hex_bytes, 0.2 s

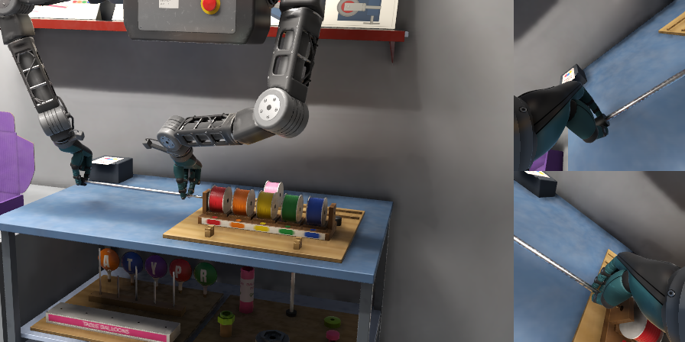R -192 465 1687, 1 100 0, 30 0 95, 5, tips 15 36 124, 24 55 126, 6 56 125, -10 43 56. L -519 460 1792, 0 100 1, -29 1 -96, 10, tips 14 -28 124, 15 -62 125, 7 -45 63, -10 -43 55. Base. Camera 544, 1 23 97, 100 -3 0

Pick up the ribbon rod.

7C27F4803800800800FFF80080080080080080080080080080080080083E7FE804800800800FFF800800800800800800800800800800800800800800800
